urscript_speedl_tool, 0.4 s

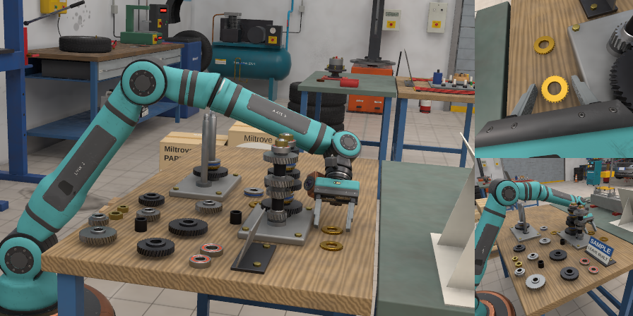R 260 518 1535, -16 71 -69, -98 0 22, 67. Base. Camera 536, 1 23 97, 100 -5 0

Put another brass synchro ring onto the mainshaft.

speedl(in_tool([0.000, 0.000, 0.000, 0.00, 0.00, 0.00]), a=5)
rq_move(157)
set_base([0.000, 0.000, 0.000])
